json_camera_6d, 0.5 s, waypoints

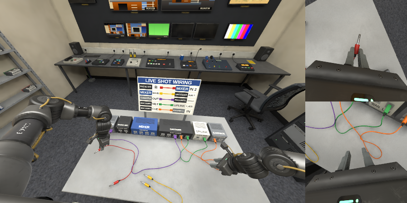R 362 362 597, -23 48 85, 82 -38 43, 35. L -354 321 705, -27 86 43, -68 -49 55, 13. Base. Camera 799, 0 -74 -67
{"right": {"position": [0.362, 0.362, 0.597], "rotation": [-0.528, -0.793, 0.303, 0.818, -0.380, 0.432], "gripper": 0.035}, "left": {"position": [-0.354, 0.321, 0.705], "rotation": [-0.680, 0.146, -0.718, -0.680, -0.490, 0.545], "gripper": 0.013}, "base": [0.000, 0.000, 0.000]}

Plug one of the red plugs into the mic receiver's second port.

{"right": {"position": [0.361, 0.362, 0.597], "rotation": [-0.529, -0.793, 0.303, 0.818, -0.380, 0.432], "gripper": 0.035}, "left": {"position": [-0.333, 0.312, 0.710], "rotation": [-0.057, 0.344, -0.937, -0.998, -0.039, 0.047], "gripper": 0.000}, "base": [0.000, 0.000, 0.000]}
